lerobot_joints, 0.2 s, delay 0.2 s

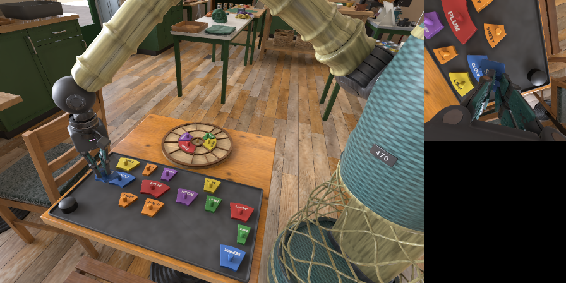R joints 128 17 9 83 -24 -48 83, 867 -327 833, 1 0 -100, 96 26 1, 12. Torso joints 527. Base. Camera 742 229 1299, -30 -74 -61, -93 36 3
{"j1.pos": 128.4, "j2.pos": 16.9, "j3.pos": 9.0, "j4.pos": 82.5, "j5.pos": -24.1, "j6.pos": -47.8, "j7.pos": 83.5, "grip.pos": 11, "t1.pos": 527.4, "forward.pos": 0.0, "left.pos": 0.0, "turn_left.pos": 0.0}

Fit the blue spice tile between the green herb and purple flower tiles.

{"j1.pos": 137.4, "j2.pos": 21.5, "j3.pos": 3.8, "j4.pos": 97.1, "j5.pos": -28.2, "j6.pos": -42.3, "j7.pos": 79.8, "grip.pos": 0, "t1.pos": 527.7, "forward.pos": 0.1, "left.pos": 0.0, "turn_left.pos": 0.0}
